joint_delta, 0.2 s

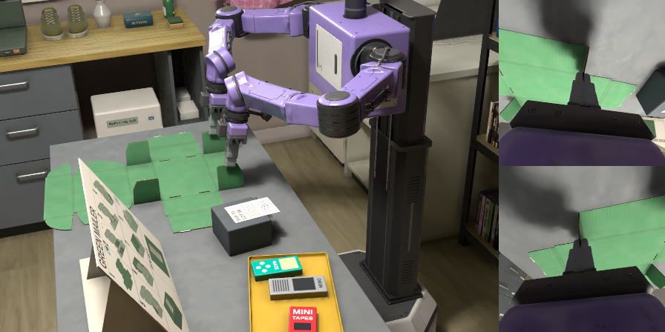R joints 87 38 87 113 -72 -100 109, 460 -80 77, 17 1 -99, 2 100 2, 2. L joints 90 49 85 118 -72 -98 98, 465 147 82, 18 -1 -98, 3 100 0, 2. Torso joints 722. Base. Camera 809 1724 923, -22 -86 -47, -96 27 -5

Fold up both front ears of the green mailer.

R498496496493493496492498 L492495496488492507497498 T499 B500500500
